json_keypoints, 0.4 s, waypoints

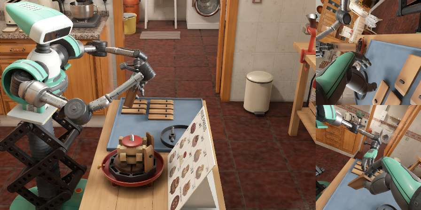R 495 -20 269, -36 21 -91, -9 96 26, 7, tips 15 34 124, 23 56 125, 6 56 125, -10 43 55, -22 41 51. L 471 178 132, 34 -25 -90, 30 94 -15, 50, tips 15 -14 125, 24 -79 126, 6 -80 126, -10 -40 66, -22 -40 59. Base. Camera 900 -1619 1030, -16 87 -46, 98 18 0
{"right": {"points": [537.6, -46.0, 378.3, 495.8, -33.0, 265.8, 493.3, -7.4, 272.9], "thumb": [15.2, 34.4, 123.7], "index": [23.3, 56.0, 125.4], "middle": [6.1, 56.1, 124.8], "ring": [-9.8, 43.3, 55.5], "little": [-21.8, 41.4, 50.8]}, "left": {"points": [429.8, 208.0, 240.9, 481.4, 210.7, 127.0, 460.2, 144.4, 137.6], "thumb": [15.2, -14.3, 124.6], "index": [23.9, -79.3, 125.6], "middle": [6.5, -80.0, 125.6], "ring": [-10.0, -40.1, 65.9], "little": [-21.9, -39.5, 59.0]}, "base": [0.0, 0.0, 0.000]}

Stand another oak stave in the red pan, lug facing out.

{"right": {"points": [537.7, -46.1, 378.5, 495.6, -29.8, 266.8, 493.7, -10.7, 272.1], "thumb": [17.2, 53.9, 116.8], "index": [21.2, 45.1, 121.0], "middle": [5.5, 47.4, 120.7], "ring": [-10.0, 42.7, 55.7], "little": [-21.3, 41.2, 50.9]}, "left": {"points": [416.9, 206.6, 192.9, 420.9, 238.2, 72.0, 426.7, 168.2, 74.3], "thumb": [15.2, -14.0, 124.6], "index": [23.8, -78.7, 125.7], "ring": [-10.0, -40.1, 66.1], "little": [-21.3, -39.5, 59.4]}, "base": [0.0, 0.2, 0.000]}
